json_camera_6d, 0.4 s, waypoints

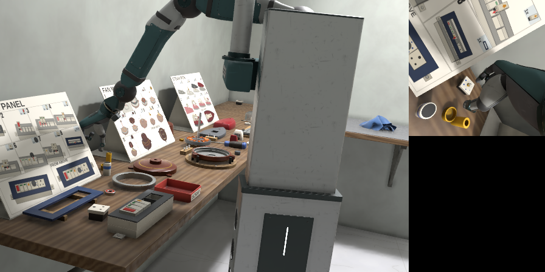R -391 37 1611, -8 92 38, -99 -10 4, 37, tips 15 11 124, 15 82 125, 6 44 74. Base. Camera 504, 10 -97 -22
{"arm": {"position": [-0.391, 0.037, 1.611], "rotation": [-0.079, 0.369, -0.926, -0.994, -0.104, 0.043], "gripper": 0.037, "thumb": [0.015, 0.011, 0.124], "index": [0.015, 0.082, 0.125], "middle": [0.006, 0.044, 0.074]}, "base": [0.000, 0.000, 0.000]}

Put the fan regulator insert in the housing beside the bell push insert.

{"arm": {"position": [-0.420, 0.038, 1.617], "rotation": [-0.079, 0.364, -0.928, -0.993, -0.110, 0.041], "gripper": 0.037, "thumb": [0.015, 0.012, 0.124], "index": [0.015, 0.082, 0.125], "middle": [0.006, 0.043, 0.074]}, "base": [0.000, 0.000, 0.000]}
